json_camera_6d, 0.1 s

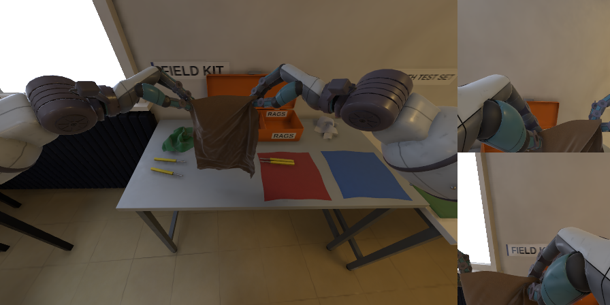R 78 -143 460, -74 28 62, -8 -94 33, 0, tips 20 56 150, 31 68 154, 5 67 153. L -116 -140 459, 79 27 55, -8 94 -34, 0, tips 19 -50 154, 28 -65 155, 6 -62 155. Base. Head 0 45. Camera 1446, 0 -71 -71
{"right": {"position": [0.078, -0.143, 0.460], "rotation": [-0.673, -0.196, -0.713, -0.080, -0.939, 0.334], "gripper": 0.000, "thumb": [0.020, 0.056, 0.150], "index": [0.031, 0.068, 0.154], "middle": [0.005, 0.067, 0.153]}, "left": {"position": [-0.116, -0.140, 0.459], "rotation": [0.611, -0.226, -0.759, -0.083, 0.935, -0.345], "gripper": 0.000, "thumb": [0.019, -0.050, 0.154], "index": [0.028, -0.065, 0.155], "middle": [0.006, -0.062, 0.155]}, "base": [0.000, 0.000, 0.000], "head": [0.001, 0.786]}

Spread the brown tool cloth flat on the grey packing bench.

{"right": {"position": [0.079, -0.137, 0.456], "rotation": [-0.660, -0.198, -0.725, -0.112, -0.928, 0.356], "gripper": 0.000, "thumb": [0.025, 0.074, 0.142], "index": [0.030, 0.054, 0.147], "middle": [0.006, 0.061, 0.150]}, "left": {"position": [-0.118, -0.132, 0.456], "rotation": [0.604, -0.220, -0.766, -0.118, 0.926, -0.359], "gripper": 0.000, "thumb": [0.025, -0.084, 0.140], "index": [0.029, -0.043, 0.145], "middle": [0.007, -0.051, 0.149]}, "base": [0.000, 0.000, 0.000], "head": [0.001, 0.786]}
